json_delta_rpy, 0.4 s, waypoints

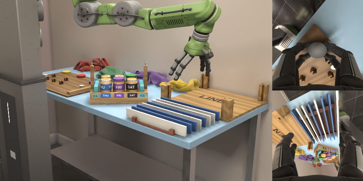R 290 -607 221, 11 33 -94, -95 31 0, 126, tips 18 -74 147, 18 74 147, -18 74 147, -18 -74 147. L 232 524 29, 0 0 -100, 72 69 0, 34, tips 20 24 146, 18 -26 146, -18 -27 146, -18 26 146. Base. Camera -818 -1402 532, 69 67 -27, 70 -71 0

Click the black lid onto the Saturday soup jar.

{"right": {"position": {"x": 0.1, "y": 0.0, "z": 0.0}, "rotation": {"roll": 0.0, "pitch": -0.1, "yaw": 0.0}, "index": {"index_x": 0.0, "index_y": -0.1, "index_z": 0.0}, "middle": {"middle_x": 0.0, "middle_y": -0.1, "middle_z": 0.0}, "ring": {"ring_x": 0.0, "ring_y": 0.1, "ring_z": 0.0}}, "left": {"position": {"x": 19.0, "y": -34.4, "z": 35.9}, "grip": 0.16, "thumb": {"thumb_x": -2.4, "thumb_y": -33.4, "thumb_z": -16.9}, "index": {"index_x": 0.0, "index_y": 46.8, "index_z": -26.3}, "middle": {"middle_x": 0.0, "middle_y": 46.0, "middle_z": -25.0}, "ring": {"ring_x": 0.0, "ring_y": -44.7, "ring_z": -24.9}}, "base": {"forward": 0.0, "left": 0.1, "turn_left": 0.0}}
